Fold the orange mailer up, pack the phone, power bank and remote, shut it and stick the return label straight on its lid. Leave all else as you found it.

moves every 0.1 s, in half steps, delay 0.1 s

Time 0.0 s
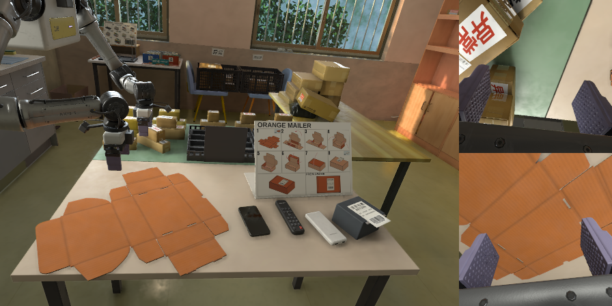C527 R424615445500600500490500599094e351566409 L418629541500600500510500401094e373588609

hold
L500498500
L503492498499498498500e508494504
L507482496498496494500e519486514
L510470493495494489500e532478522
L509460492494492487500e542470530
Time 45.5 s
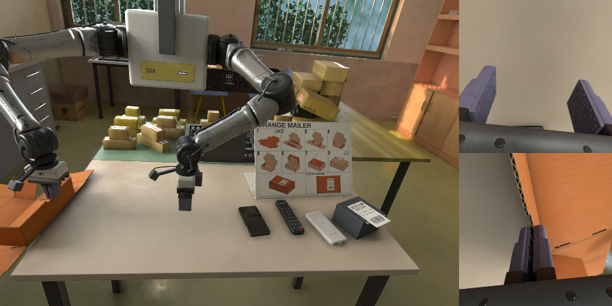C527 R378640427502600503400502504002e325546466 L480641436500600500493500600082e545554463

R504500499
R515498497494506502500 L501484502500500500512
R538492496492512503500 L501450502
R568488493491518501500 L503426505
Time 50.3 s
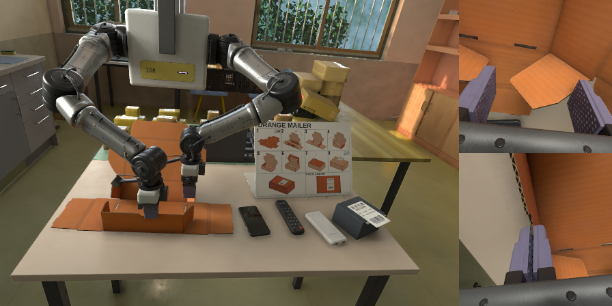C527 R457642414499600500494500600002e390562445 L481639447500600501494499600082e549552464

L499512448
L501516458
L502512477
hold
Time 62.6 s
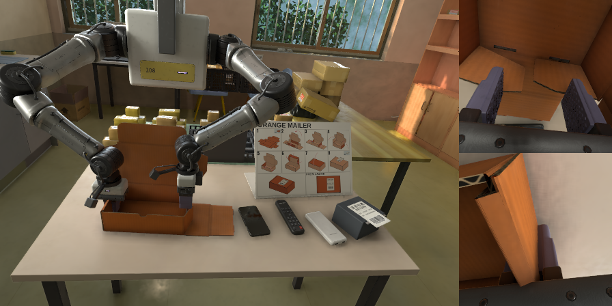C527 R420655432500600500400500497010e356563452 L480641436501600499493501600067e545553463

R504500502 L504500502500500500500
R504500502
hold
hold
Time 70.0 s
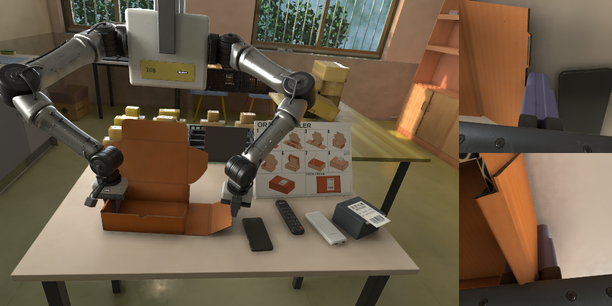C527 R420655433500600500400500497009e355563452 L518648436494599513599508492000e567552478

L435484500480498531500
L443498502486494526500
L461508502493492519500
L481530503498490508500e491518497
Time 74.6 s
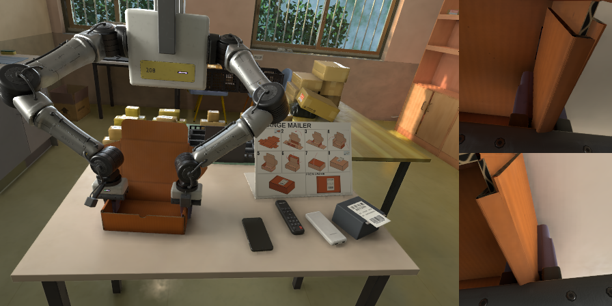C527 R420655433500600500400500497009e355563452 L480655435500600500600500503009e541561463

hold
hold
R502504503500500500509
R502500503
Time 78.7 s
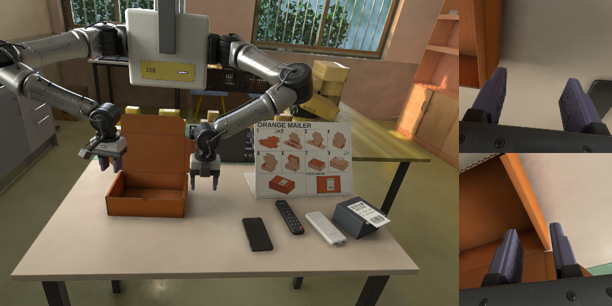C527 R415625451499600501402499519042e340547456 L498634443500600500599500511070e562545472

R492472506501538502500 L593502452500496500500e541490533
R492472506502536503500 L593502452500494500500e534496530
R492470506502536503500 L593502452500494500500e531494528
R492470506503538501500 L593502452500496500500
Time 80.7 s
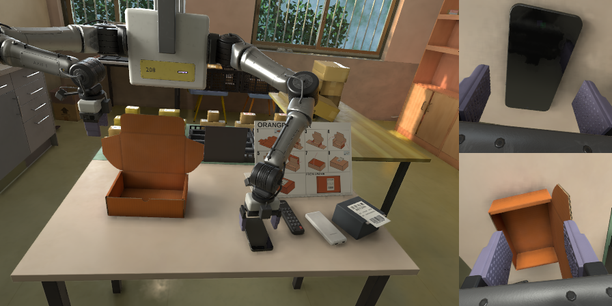C527 R405594456499600510494490599060e326535464 L539650422500600500598500518094e568554479

hold
hold
L497500499
R501500497
L499500498
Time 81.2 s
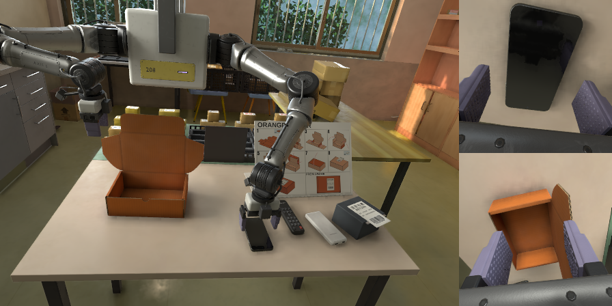C527 R406595456499600510493490599060e326535464 L539650422500600500598500518094e568554479

hold
hold
hold
L501530502
L499556503500500500468
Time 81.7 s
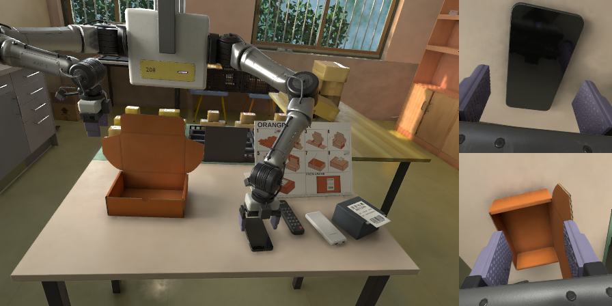C527 R406595456499600510493490599060e326535464 L539651421500600500598500518094e567555479

L498546504
hold
hold
hold
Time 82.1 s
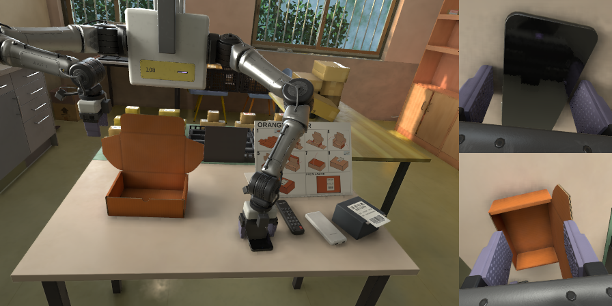C527 R406595456499600510493490599060e326535464 L539658422500600500598500518079e565559478

hold
hold
hold
L500496500
L500474500e509478499
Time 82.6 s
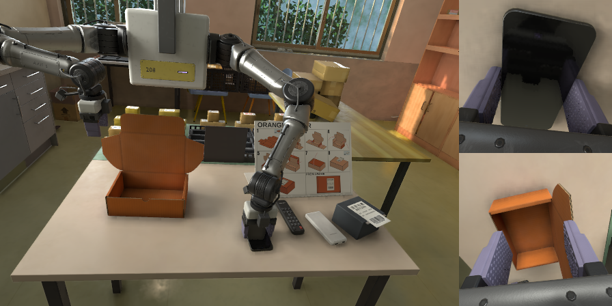C527 R406595456499600510493490599060e326535464 L539658422500600500598500518071e566559478

Re500494500 L497450499e517462503
L489436502500496500500e518458505
L474434508500490500500
L454438514500482500500
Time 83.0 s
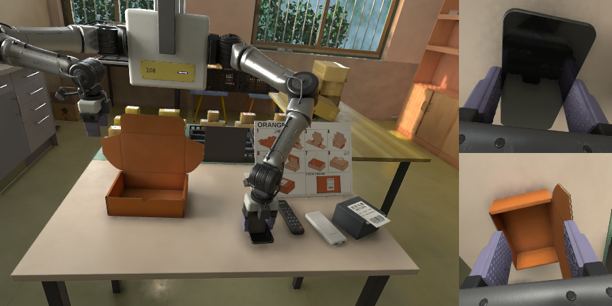C527 R406595456499600510493490599060e327534464 L537647422500600500598500521071e569550479

L442446517501478502500
L460468512501486502500
hold
L500498500
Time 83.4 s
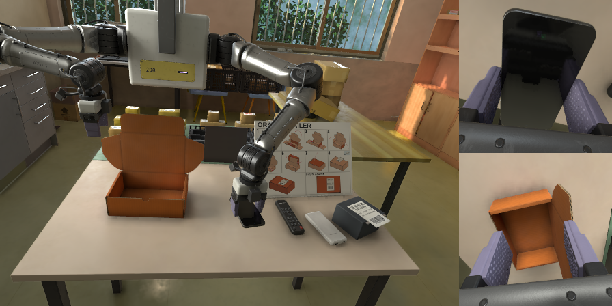C527 R405595456499600510493490599060e327534464 L528638425500600500595500532071e570547479

hold
L497498502500498500500
L483496514500484500500
L468494528500470500500
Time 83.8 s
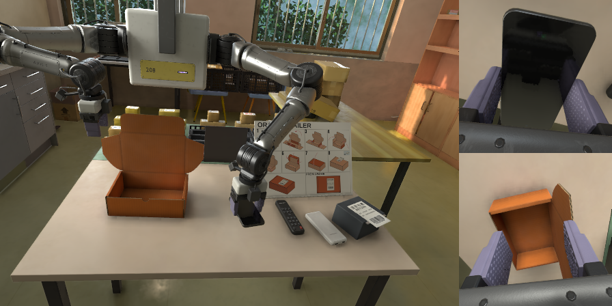C527 R406595456499600510493490599060e327534464 L527638426500600500594500534071e570546479

L460494534500464500500e498494497
L457492536500462500500e497490495
L458492535500462500500
L460494537502462499500
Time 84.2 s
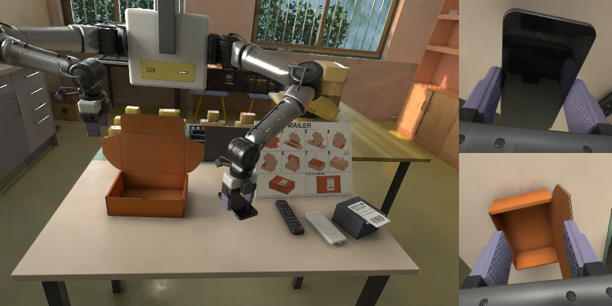C527 R406595456499600510493490599060e327534464 L518637433500600500581500558071e570545479

L460494537502462499500
L457492536500462500500
L458494535500462500500
L457494533501464502500
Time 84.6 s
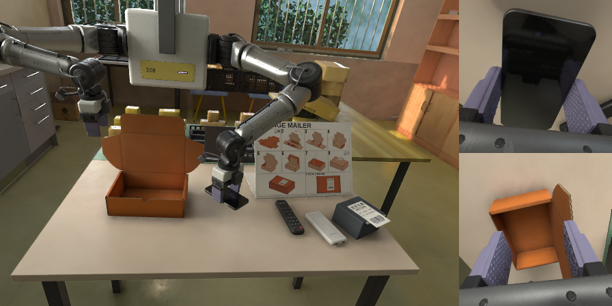C527 R406595456499600510493490599060e326534464 L509635441501600500561500579071e568547478

L456494527501464502500
L451494523500462500500
L431496522500466500500
L411498521500472500500e446514459
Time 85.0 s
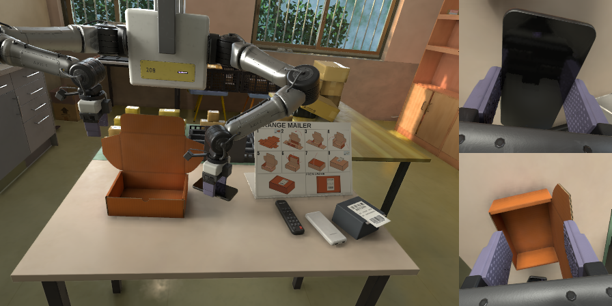C527 R406595456499600510493490599060e327534464 L499634447500600500537500593071e564550474

L396498514500474500500
L392500505500474500500
L393502502500474500500
L393500502500474500500
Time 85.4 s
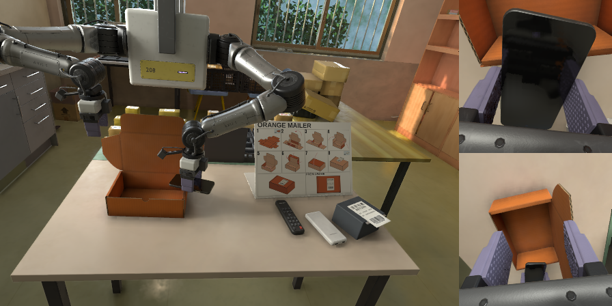C527 R406595456499600510493490599060e327534464 L476634450500600500518500598071e547555464

L391500503500476500500e409520465
L396504503498476501500e409522472
L410522502498480501500e417532484
L429544502501484502500e432542495
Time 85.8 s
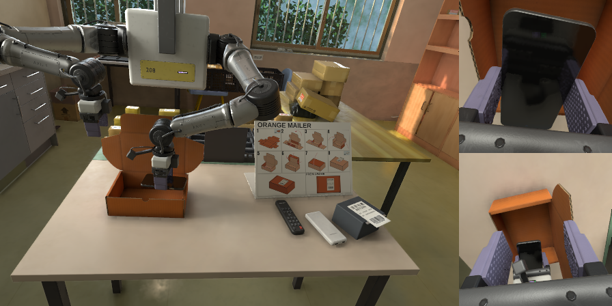C527 R406595456499600510493490599060e327534464 L453636450500600500499500600071e527561458

L462574501501490502500e451552506
L490592499
L503580501
L504556499499502498513
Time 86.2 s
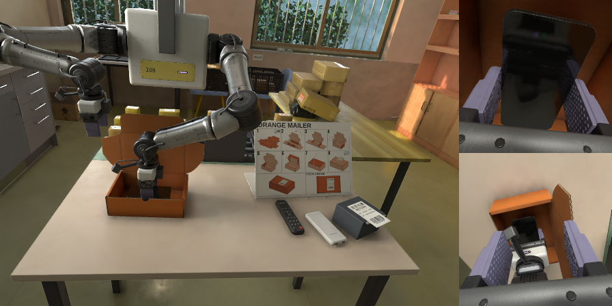C527 R406595456499600510493490599060e327534464 L446652450500600501493499600071e519572460

L502528499
L501510497
R500500500
hold
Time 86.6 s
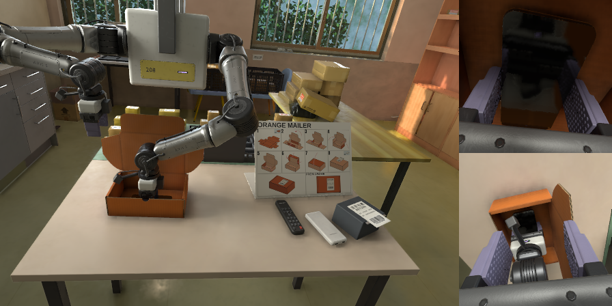C527 R406595456499600510493490599060e327534464 L446657450500600500493500600074e518574461

hold
hold
hold
hold
L500452500
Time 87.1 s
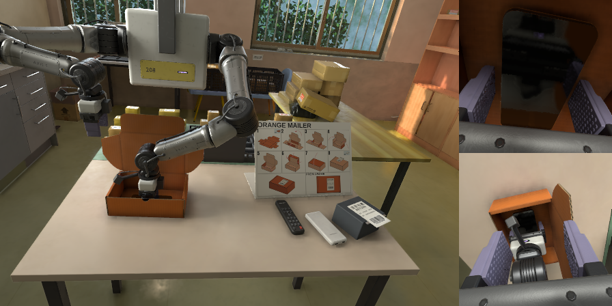C527 R406595456499600510493490599060e326534464 L446658450500600500494500600084e518574461

L503408501500498500495e523444480
L509394496e530434480
L524404496500494500500e538444489
L553436496501482502500e562456502
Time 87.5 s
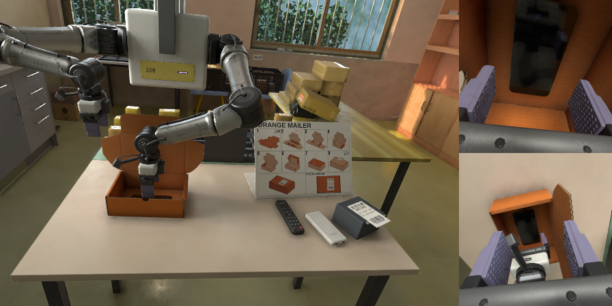C527 R406595456499600510493490599060e326534464 L449637450500600500491500600084e525562458

L582472493500470500500e582476518
L600492491500462500500e589492529
L604500490502462499500e591492535
L605502488500462500500e590490541
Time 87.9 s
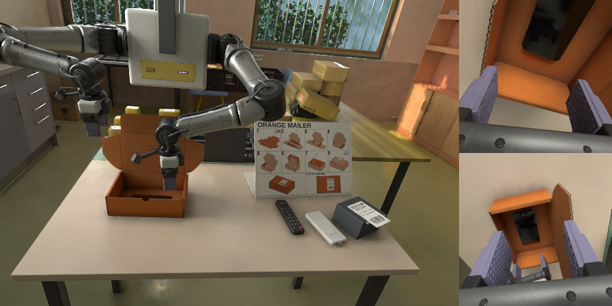C527 R406595456499600510493490599060e326534464 L469634448500600500466500594079e544559463

L605500488500462500500e586490546
L606500489500462500500e584486550
L606500489500462500500
L605500488500462500500
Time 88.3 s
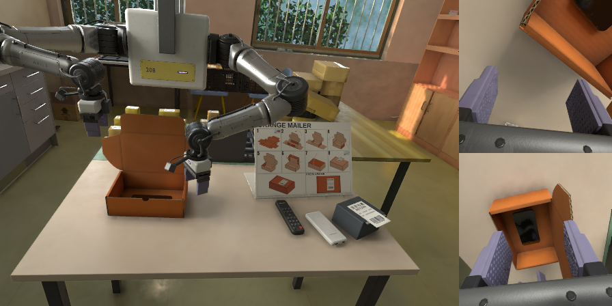C527 R406595456499600510493490599060e326534464 L492634446500600500440500580079e562556474

L605500488500462500500
L606502489500464500500
L604502490502464499500
L606500489502462499500e547484553
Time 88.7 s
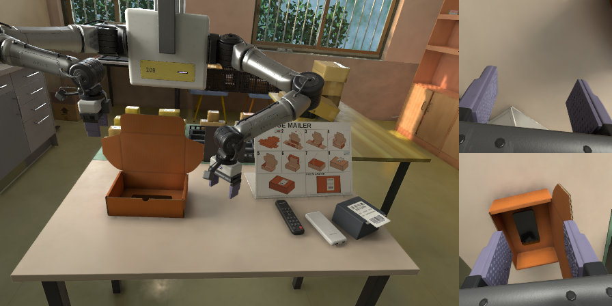C527 R406595456499600510493490599060e326534464 L515634443500600500420499560079e575554487

L605500488500462500500e545480552
L606500489500462500500e538484549
L606500489499462498500
L605500488499462498500
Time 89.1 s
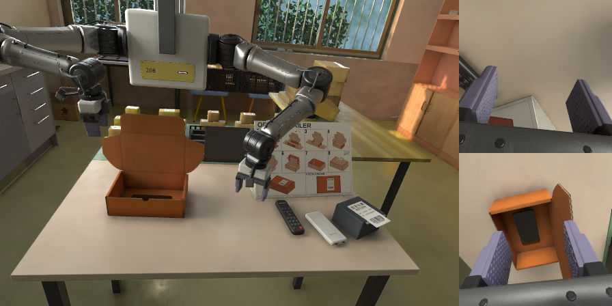C527 R406595456499600510493490599060e326534464 L538634441500600500406500535079e584551498

L603500489500462500500
L604500490500464500500
L606502489500464500500
L605502488500462500500e511492519
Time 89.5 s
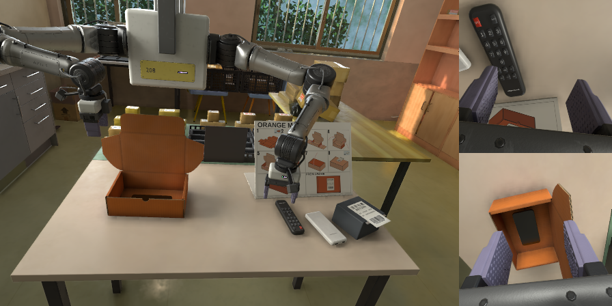C527 R406595456499600510493490599060e326534464 L562634439499600500400499507079e588550506

L605500488499462498500
L605498488499462498500
L604502490500462500500
L597510490500464500500
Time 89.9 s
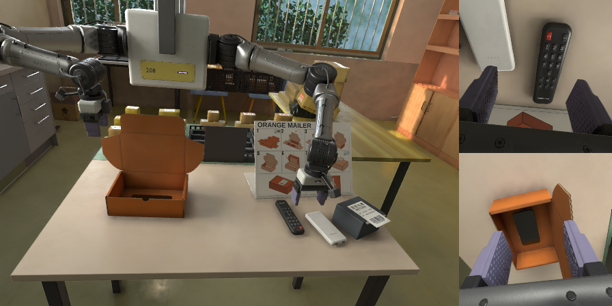C527 R406595456499600510493490599060e326534464 L585634436499600500403499478079e589550509

L583524490500468500500
L552560494501480497500
L522584497e474540465
L503564501
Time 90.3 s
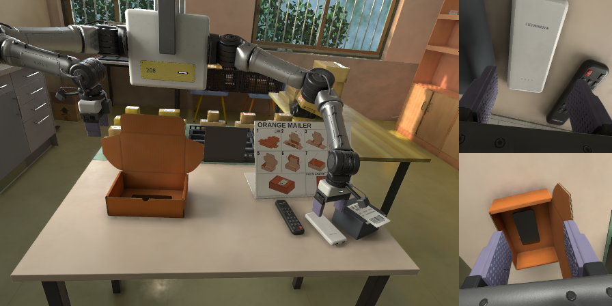C527 R406595456499600510493490599060e327534464 L597645435500600500407500462079e586556504

hold
hold
hold
L501522497500500500497
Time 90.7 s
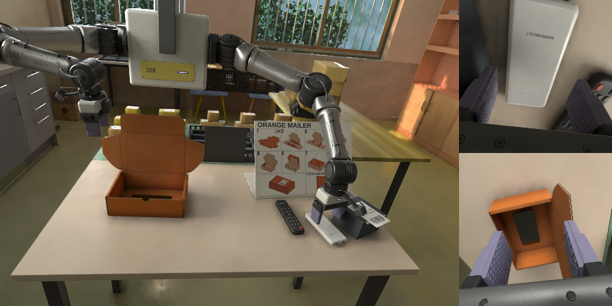C527 R406595456499600510493490599060e327534464 L597648435500600500407500463079e585557503

L504542495
L503548498
L502540499
L501524502
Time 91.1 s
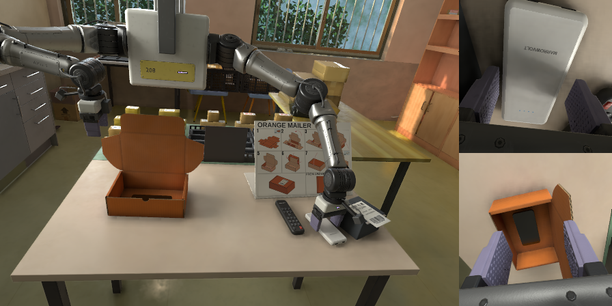C527 R406595456499600510493490599060e326534464 L598657435500600500407500463076e581564499

L500508500
hold
L500500500500500500479
hold
L500500500
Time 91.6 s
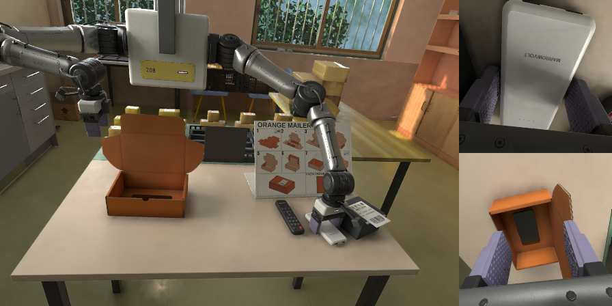C527 R406595456499600510493490599060e326534464 L598658435500600500407500463076e580565499

hold
hold
hold
L499496498
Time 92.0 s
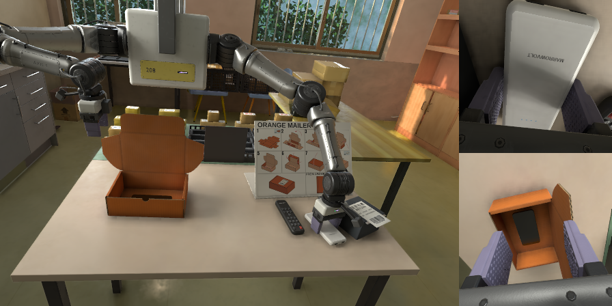C527 R406595456499600510493490599060e326534464 L598658435500600500407500463064e580565499

L500474500
L501448502498502501500
L494434502498506501500
L476432504500510500500
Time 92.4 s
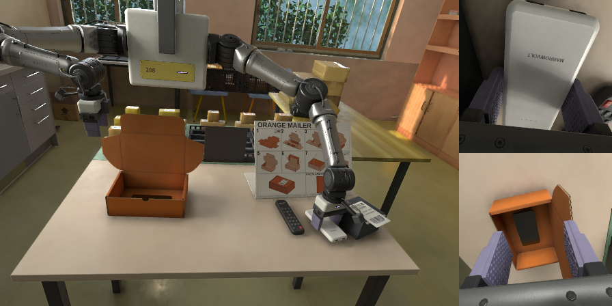C527 R406595456499600510493490599060e326534464 L598651435500600499407500464064e585559503

L453438505500516500500e523454520
L442448507501520502500
L462468504501514502500
L485488503
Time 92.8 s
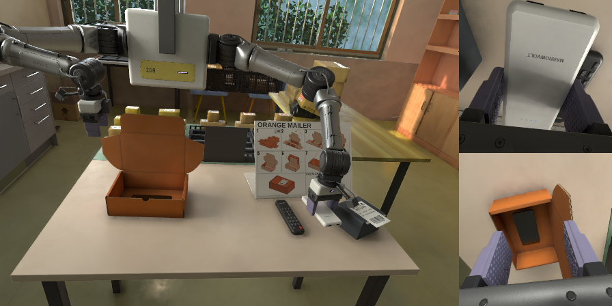C527 R406595456499600510493490599060e326534464 L588639436500600500403500475064e588551507

hold
L502500499
L494500499500502500500
L460496505500516500500
